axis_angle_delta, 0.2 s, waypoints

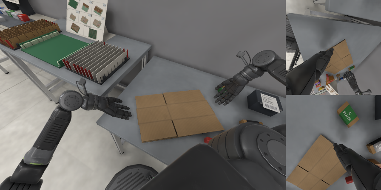R 227 -575 134, 33 82 -47, -18 -44 -88, 30, tips 55 104 74, 27 143 97, 4 153 102, -17 145 97, -40 123 85. L 389 -174 153, -26 -96 12, 3 11 99, 28, tips 56 -104 74, 26 -141 100, 5 -153 102, -17 -142 102, -40 -121 87. Base. Head -32 46. Camera 105 -46 558, 52 -37 -77, -53 -85 5

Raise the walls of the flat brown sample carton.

right position: -0.3 0.3 -1.8; rotation: 0.12 -0.03 -0.99 0.5; gripper: 2.9; thumb: 0.0 0.0 0.0; index: 0.0 0.0 0.1; little: 0.0 0.0 0.0
left position: -0.4 -0.3 -1.8; rotation: -0.94 0.31 -0.12 4.1; gripper: 2.8; thumb: 0.0 0.0 0.0; index: 0.0 -0.3 -0.4; ring: 0.0 -0.3 -0.4; little: 0.0 -0.2 -0.2
base: 0.0 0.0 0.0
head: 0.1 0.0
